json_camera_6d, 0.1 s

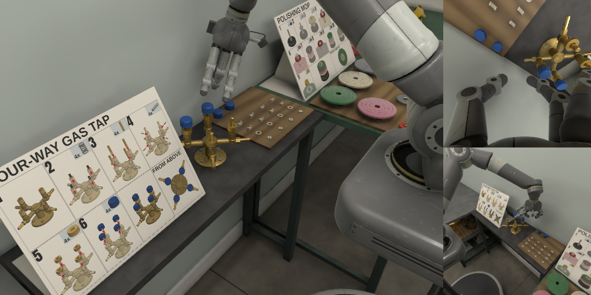R -14 -201 1150, -30 76 57, -5 59 -81, 38, tips 0 -32 176, 30 123 159, 0 30 178, -30 124 157. Base. Camera 727, 0 -79 -61
{"arm": {"position": [-0.014, -0.201, 1.150], "rotation": [0.954, 0.267, 0.137, -0.048, 0.586, -0.809], "gripper": 0.038, "thumb": [0.000, -0.032, 0.176], "index": [0.030, 0.123, 0.159], "middle": [0.000, 0.030, 0.178], "ring": [-0.030, 0.124, 0.157]}, "base": [0.000, 0.000, 0.000]}

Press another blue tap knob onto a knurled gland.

{"arm": {"position": [-0.003, -0.215, 1.183], "rotation": [0.947, 0.311, 0.080, -0.126, 0.589, -0.798], "gripper": 0.038, "thumb": [0.000, -0.032, 0.176], "index": [0.030, 0.125, 0.156], "middle": [0.000, 0.029, 0.178], "ring": [-0.030, 0.124, 0.157]}, "base": [0.000, 0.000, 0.000]}
